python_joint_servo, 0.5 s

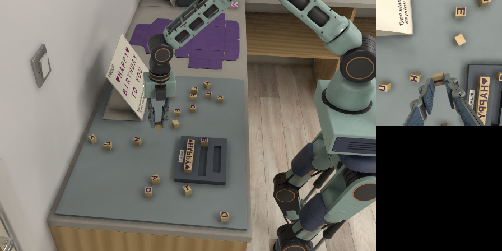R joints 12 49 22 85 -25 47 94, 618 14 907, 7 -2 -100, -96 -26 -6, 23. Torso joints 400. Base. Camera 437 1048 1793, 6 -75 -65, -100 -8 1
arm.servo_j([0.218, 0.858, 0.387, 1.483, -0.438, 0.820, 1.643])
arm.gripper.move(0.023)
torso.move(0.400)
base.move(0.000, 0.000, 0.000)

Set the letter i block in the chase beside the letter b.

arm.servo_j([0.129, 0.620, 0.295, 2.008, -0.425, 0.516, 2.010])
arm.gripper.move(0.014)
